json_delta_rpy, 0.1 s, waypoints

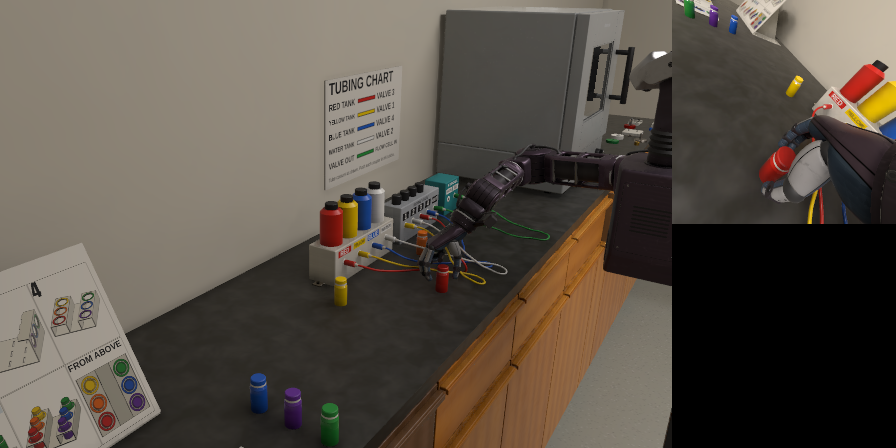R 443 120 39, -13 15 -98, 77 64 0, 47, tips 13 9 104, 20 69 106, 5 69 106, -9 34 56, -18 33 49. Base. Camera -94 1351 653, 52 -78 -35, -83 -56 1

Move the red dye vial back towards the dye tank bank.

{"arm": {"position": {"x": 0.4, "y": 0.6, "z": 50.2}, "grip": 0.59, "thumb": {"thumb_x": -0.1, "thumb_y": 0.1, "thumb_z": 0.0}, "index": {"index_x": -0.7, "index_y": -0.2, "index_z": -0.1}, "middle": {"middle_x": -0.1, "middle_y": -0.1, "middle_z": -0.1}, "ring": {"ring_x": 0.0, "ring_y": 0.0, "ring_z": 0.1}, "little": {"little_x": 0.4, "little_y": -1.0, "little_z": 1.2}}, "base": {"forward": -0.1, "left": 0.2, "turn_left": 0.0}}
